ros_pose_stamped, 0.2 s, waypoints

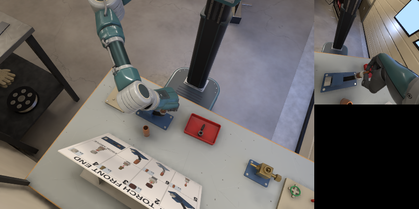R 510 35 152, -1 0 -100, -86 51 1, 1, tips 17 34 107, 18 57 109, 7 43 74, -10 40 66, -21 39 59. Camera 801 180 863, -36 -21 -91, -50 86 -1
pose: {position: {x: 0.5103, y: 0.0352, z: 0.1518}, orientation: {x: 0.494, y: -0.870, z: -0.003, w: 0.002}}
gripper: {position: 0.0008}
thumb: {thumb_x: 0.0171, thumb_y: 0.0345, thumb_z: 0.1067}
index: {index_x: 0.0183, index_y: 0.0574, index_z: 0.1086}
middle: {middle_x: 0.0066, middle_y: 0.0433, middle_z: 0.0740}
ring: {ring_x: -0.0100, ring_y: 0.0400, ring_z: 0.0657}
little: {little_x: -0.0212, little_y: 0.0394, little_z: 0.0593}

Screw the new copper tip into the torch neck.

pose: {position: {x: 0.5096, y: 0.0357, z: 0.1523}, orientation: {x: 0.488, y: -0.873, z: -0.004, w: 0.003}}
gripper: {position: 0.0021}
thumb: {thumb_x: 0.0171, thumb_y: 0.0325, thumb_z: 0.1057}
index: {index_x: 0.0183, index_y: 0.0564, index_z: 0.1076}
middle: {middle_x: 0.0066, middle_y: 0.0433, middle_z: 0.0742}
ring: {ring_x: -0.0100, ring_y: 0.0401, ring_z: 0.0658}
little: {little_x: -0.0216, little_y: 0.0388, little_z: 0.0586}
